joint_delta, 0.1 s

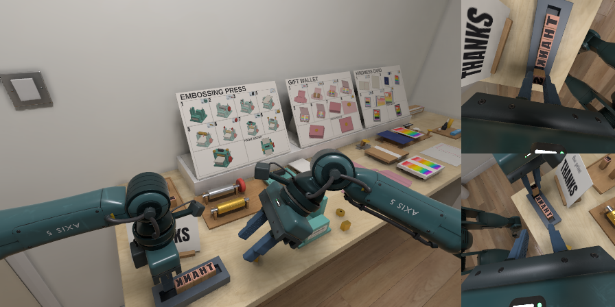R joints 54 49 -51 117 -85 74 -32, 400 -90 153, 0 64 -77, 100 0 -1, 40. L joints 77 29 -85 108 -101 93 8, 404 76 78, -1 1 -100, -94 -34 0, 21. Torso joints 383. Base. Camera 119 -13 517, 86 -13 -49, -15 -99 0

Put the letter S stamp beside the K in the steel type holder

L499497499499499499502491 B500500500
